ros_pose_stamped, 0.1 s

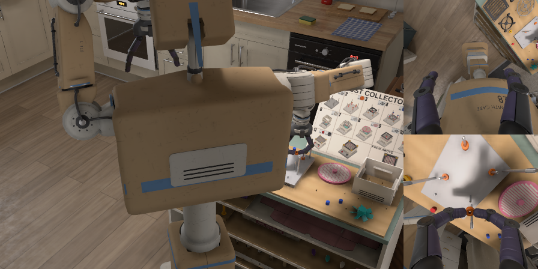R 304 -448 105, -1 1 -100, -17 -99 -1, 10, tips 0 -15 130, 0 12 130. L 274 71 559, 0 0 -100, 0 -100 0, 126, tips 0 75 146, 0 -74 147. Base. Camera -966 200 1148, 81 -18 -56, -23 -97 -2
right_pose: {position: {x: 0.3042, y: -0.4481, z: 0.1051}, orientation: {x: -0.996, y: 0.084, z: 0.004, w: 0.003}}
right_gripper: {position: 0.0104}
right_thumb: {thumb_x: 0.0000, thumb_y: -0.0152, thumb_z: 0.1296}
right_index: {index_x: 0.0000, index_y: 0.0118, index_z: 0.1303}
left_pose: {position: {x: 0.2743, y: 0.0714, z: 0.5585}, orientation: {x: -1.000, y: 0.000, z: 0.001, w: 0.001}}
left_gripper: {position: 0.1261}
left_thumb: {thumb_x: 0.0000, thumb_y: 0.0746, thumb_z: 0.1460}
left_index: {index_x: 0.0000, index_y: -0.0740, index_z: 0.1466}
base: {forward: 0.0000, left: 0.0000, turn_left: 0.000}

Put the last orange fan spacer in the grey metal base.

right_pose: {position: {x: 0.3040, y: -0.4484, z: 0.0929}, orientation: {x: -0.996, y: 0.086, z: 0.002, w: 0.003}}
right_gripper: {position: 0.0000}
right_thumb: {thumb_x: 0.0000, thumb_y: -0.0118, thumb_z: 0.1280}
right_index: {index_x: 0.0000, index_y: 0.0066, index_z: 0.1279}
left_pose: {position: {x: 0.2744, y: 0.0715, z: 0.5584}, orientation: {x: -1.000, y: 0.000, z: 0.001, w: 0.001}}
base: {forward: 0.0001, left: 0.0000, turn_left: 0.000}
